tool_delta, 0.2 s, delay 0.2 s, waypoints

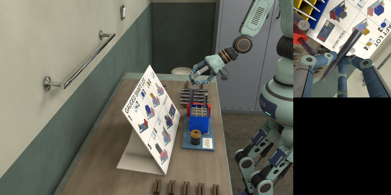R 191 514 1118, -80 60 -4, -60 -80 4, 7, tips 0 -20 146, 3 5 144, -7 5 142. Base. Camera 750, -1 47 88, 100 3 0

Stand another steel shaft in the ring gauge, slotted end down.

R566499507480505555505t500524487i478483479m521487483 B501500500
